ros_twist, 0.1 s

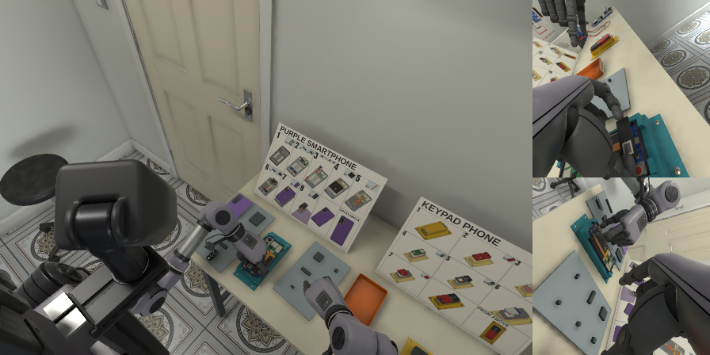R 482 -162 143, 57 3 -82, 8 99 8, 72, tips 15 -13 123, 26 105 125, 5 44 74, -11 40 66, -27 38 59. L 453 69 41, 0 -12 -99, -15 98 -12, 28, tips 15 -16 109, 23 -75 110, 5 -45 65, -12 -42 58, -28 -39 52. Base. Camera 131 -240 1021, 50 41 -76, 64 -77 1

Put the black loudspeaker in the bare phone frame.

right_twist: {linear: {x: 0.000, y: 0.000, z: 0.000}, angular: {x: 0.00, y: 0.00, z: 0.00}}
right_gripper: {position: 0.071}
right_thumb: {thumb_x: 0.000, thumb_y: 0.000, thumb_z: 0.000}
right_index: {index_x: 0.000, index_y: 0.000, index_z: 0.000}
right_middle: {middle_x: 0.000, middle_y: 0.000, middle_z: 0.000}
right_ring: {ring_x: 0.000, ring_y: 0.000, ring_z: 0.000}
right_little: {little_x: 0.000, little_y: 0.000, little_z: 0.000}
left_twist: {linear: {x: -0.002, y: -0.002, z: -0.040}, angular: {x: 0.00, y: 0.13, z: 0.00}}
left_gripper: {position: 0.013}
left_thumb: {thumb_x: 0.000, thumb_y: 0.000, thumb_z: 0.000}
left_index: {index_x: 0.000, index_y: 0.000, index_z: 0.000}
left_middle: {middle_x: 0.000, middle_y: 0.000, middle_z: 0.000}
left_ring: {ring_x: 0.000, ring_y: 0.000, ring_z: 0.000}
left_little: {little_x: 0.000, little_y: 0.000, little_z: 0.000}
cmd_vel: {linear: {x: 0.000, y: 0.000}, angular: {z: 0.00}}
